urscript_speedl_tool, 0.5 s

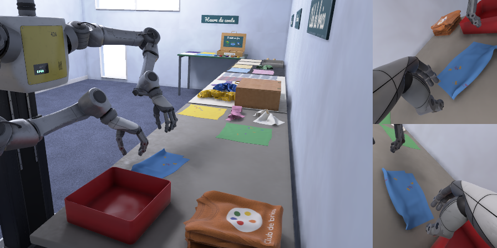R -188 468 1027, 8 100 2, 99 -8 11, 42, tips 14 22 134, 25 80 135, 6 80 135, -11 81 131. L -92 469 1293, 5 100 -6, -70 8 71, 42, tips 14 -22 134, 25 -80 135, 6 -80 135, -11 -81 131. Base. Camera 586, 1 33 94, 100 -3 0

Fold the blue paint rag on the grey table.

speedl(in_tool([-0.016, 0.039, 0.031, 0.04, -0.04, 0.55]), a=5) # right
rq_move(154) # right
set_thumb([0.000, -0.007, 0.000]) # right
set_index([0.000, 0.000, 0.000]) # right
set_middle([0.000, 0.000, 0.000]) # right
set_ring([0.000, 0.000, 0.000]) # right
speedl(in_tool([0.006, -0.094, 0.042, -0.06, -0.03, -0.37]), a=5) # left
rq_move(152) # left
set_thumb([0.000, 0.006, 0.000]) # left
set_index([0.000, 0.000, 0.000]) # left
set_middle([0.000, 0.000, 0.000]) # left
set_ring([0.000, 0.000, 0.000]) # left
set_base([0.000, 0.000, 0.000])
